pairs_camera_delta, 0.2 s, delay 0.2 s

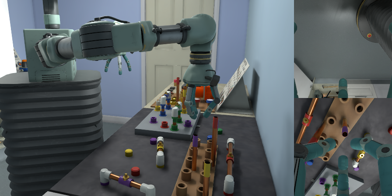R 155 44 779, 2 97 25, -97 -5 26, 28, tips 0 -22 146, 19 11 146, -19 11 147. L -166 -162 1524, 0 97 25, 21 25 -95, 142, tips 0 82 147, 71 -41 147, -71 -41 147. Base. Camera 441, 0 -97 -25

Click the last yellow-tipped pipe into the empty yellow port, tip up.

R: position x=-4 y=+51 z=-108 rotation rx=+0.0 ry=+7.2 rz=+2.4 grip=+1 thumb thumb_x=+0 thumb_y=+0 thumb_z=+1 index index_x=+0 index_y=+0 index_z=+1 middle middle_x=+0 middle_y=+0 middle_z=+0 | L: position x=+0 y=+0 z=+0 | base forward=+0 left=+0 turn_left=+0.0
